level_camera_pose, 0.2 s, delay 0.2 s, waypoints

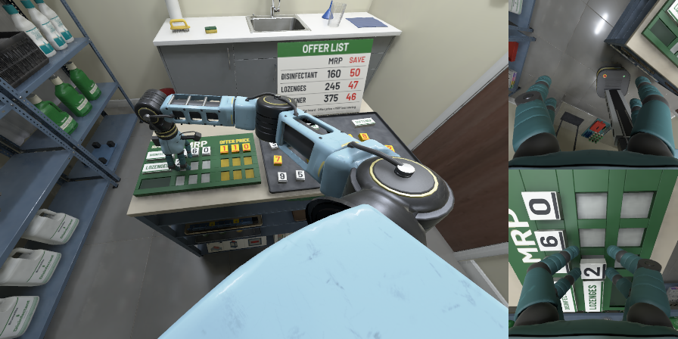R -251 478 376, 0 100 0, 12 0 -99, 37, tips 19 -27 131, 19 27 131, -19 26 131, -19 -26 131. L -477 251 72, 0 100 0, 77 0 64, 112, tips 19 66 131, 19 -66 131, -19 -66 131, -19 66 131. Base. Head -40 54. Camera 528, 0 81 58, 100 0 0
R437620344500600500512500401037t500500500i500500500m500500500r500500500 L381563268500600500577500564112t500500500i500500500m500500500r500500500 B500500500 E500500

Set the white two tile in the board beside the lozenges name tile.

R437622344500600500512500401038i500501500m500494498r500505499
